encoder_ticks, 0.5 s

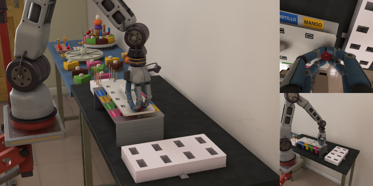R joints 28 12 128 0 40 49, 634 -190 139, 0 0 -100, 22 -98 0, 4, tips 18 -11 147, 18 9 145, -18 11 147, -18 -8 145. Torso joints 413. Camera 222 -1509 698, 28 89 -35, 95 -31 -1
2369,2187,3504,2046,2498,2610,4,18,-11,147,18,9,145,-18,11,147,-18,-8,145,413

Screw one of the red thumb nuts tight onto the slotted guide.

2369,2187,3504,2047,2498,2547,5,19,-11,146,18,10,147,-18,10,146,-18,-10,146,413
